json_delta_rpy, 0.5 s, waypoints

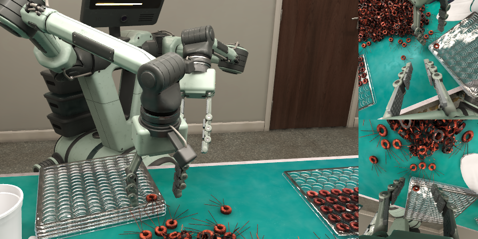R 591 -368 68, -19 11 -98, -51 -86 0, 72. L 582 -238 121, 29 -44 -85, -84 -55 0, 34. Camera 954 -748 408, -59 73 -35, 78 63 0

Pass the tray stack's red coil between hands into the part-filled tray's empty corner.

{"right": {"position": {"x": 4.1, "y": -2.0, "z": -16.0}, "rotation": {"roll": 0.7, "pitch": 1.1, "yaw": -0.1}, "grip": 0.28}, "left": {"position": {"x": -0.3, "y": 0.1, "z": 0.4}}}
